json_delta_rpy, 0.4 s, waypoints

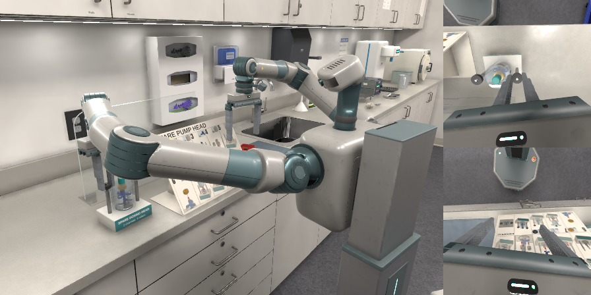R 435 79 235, 0 0 -100, 0 100 0, 128. L 494 607 151, 0 0 -100, -32 95 0, 27. Base. Camera -479 891 615, 75 -57 -34, -61 -79 0

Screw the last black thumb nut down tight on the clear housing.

{"right": {"position": {"x": -0.1, "y": -0.1, "z": 0.0}, "rotation": {"roll": -0.1, "pitch": 0.0, "yaw": 0.0}}, "left": {"position": {"x": -0.8, "y": 0.1, "z": -0.5}, "rotation": {"roll": -0.1, "pitch": 0.0, "yaw": -58.8}, "grip": 0.15}, "base": {"forward": -0.1, "left": -0.1, "turn_left": 0.0}}
